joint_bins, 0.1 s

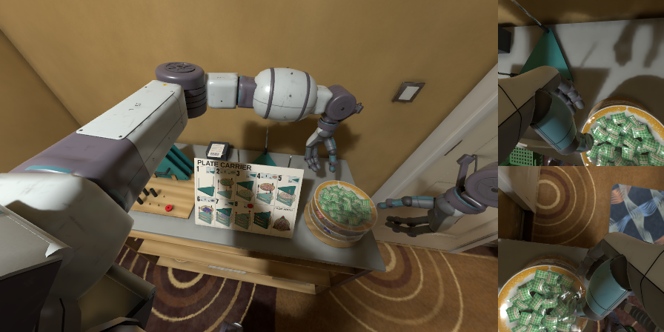R joints 84 74 -84 121 85 -77 149, 540 -296 209, 16 69 -71, -15 -69 -71, 48, tips 22 24 153, 30 92 155, 6 93 154. L joints 99 22 -96 89 91 -85 118, 654 -73 235, -41 -45 -79, -48 -63 61, 51, tips 21 -22 153, 30 -94 155, 6 -91 154. Torso joints 556. Base. Head 22 46. Camera 120 30 708, 65 26 -72, 37 -93 0

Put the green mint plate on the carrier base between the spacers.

128 128 128 128 128 128 128 103 128 128 128 128 128 128 128 128 128 125 130 129 130 128 132 131 100 128 127 128 128 128 128 128 130 128 128 128 128 128 128 128
